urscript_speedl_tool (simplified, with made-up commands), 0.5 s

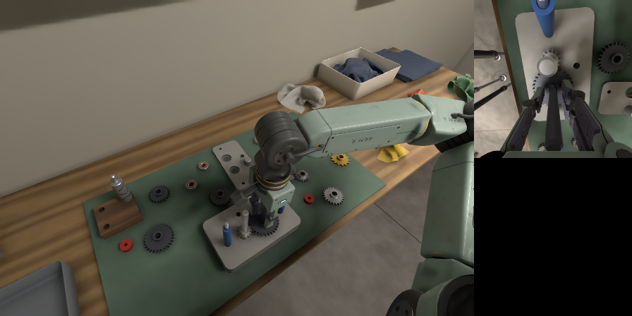R 69 501 263, 0 100 0, -47 0 88, 31. Base. Camera 1421, 1 75 66, 100 -1 0

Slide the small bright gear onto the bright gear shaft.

speedl(in_tool([-0.007, 0.003, -0.178, 0.00, 0.00, 0.00]), a=5)
rq_move(190)
set_base([0.000, 0.000, 0.000])
